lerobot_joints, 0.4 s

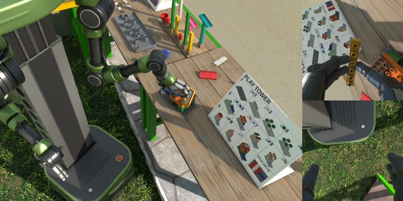R joints 1 -45 112 -1 -107 -1, 72 -222 614, 0 0 -100, 100 0 0, 126, tips 0 -75 146, 12 74 147, -12 74 147. L joints 21 -14 139 -4 -111 -10, 445 361 909, 78 25 -58, -58 -6 -81, 10, tips 0 13 144, 12 -13 146, -12 -14 146. Torso joints 557. Base. Camera 823 -417 1942, -37 50 -79, 80 60 0
{"right_j1.pos": 1.4, "right_j2.pos": -44.7, "right_j3.pos": 111.7, "right_j4.pos": -0.9, "right_j5.pos": -107.1, "right_j6.pos": -1.4, "right_grip.pos": 100, "right_thumb_x.pos": 0.0, "right_thumb_y.pos": -74.9, "right_thumb_z.pos": 145.6, "right_index_x.pos": 11.5, "right_index_y.pos": 73.7, "right_index_z.pos": 146.7, "right_middle_x.pos": -11.5, "right_middle_y.pos": 73.7, "right_middle_z.pos": 146.7, "left_j1.pos": 20.8, "left_j2.pos": -13.6, "left_j3.pos": 139.3, "left_j4.pos": -4.0, "left_j5.pos": -110.5, "left_j6.pos": -9.6, "left_grip.pos": 8, "left_thumb_x.pos": 0.0, "left_thumb_y.pos": 13.2, "left_thumb_z.pos": 144.4, "left_index_x.pos": 11.5, "left_index_y.pos": -13.2, "left_index_z.pos": 146.1, "left_middle_x.pos": -11.5, "left_middle_y.pos": -14.0, "left_middle_z.pos": 145.9, "t1.pos": 557.2, "forward.pos": 0.0, "left.pos": 0.0, "turn_left.pos": 0.0}

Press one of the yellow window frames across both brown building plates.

{"right_j1.pos": 1.3, "right_j2.pos": -44.7, "right_j3.pos": 111.7, "right_j4.pos": -0.8, "right_j5.pos": -107.1, "right_j6.pos": -1.3, "right_grip.pos": 100, "right_thumb_x.pos": 0.0, "right_thumb_y.pos": -74.8, "right_thumb_z.pos": 145.6, "right_index_x.pos": 11.5, "right_index_y.pos": 73.6, "right_index_z.pos": 146.8, "right_middle_x.pos": -11.5, "right_middle_y.pos": 73.6, "right_middle_z.pos": 146.7, "left_j1.pos": 12.0, "left_j2.pos": -17.7, "left_j3.pos": 140.7, "left_j4.pos": -32.0, "left_j5.pos": -102.5, "left_j6.pos": -41.2, "left_grip.pos": 0, "left_thumb_x.pos": 0.0, "left_thumb_y.pos": -3.7, "left_thumb_z.pos": 136.6, "left_index_x.pos": 11.5, "left_index_y.pos": 2.7, "left_index_z.pos": 139.1, "left_middle_x.pos": -11.5, "left_middle_y.pos": 1.2, "left_middle_z.pos": 139.4, "t1.pos": 557.2, "forward.pos": 0.0, "left.pos": 0.0, "turn_left.pos": 0.0}
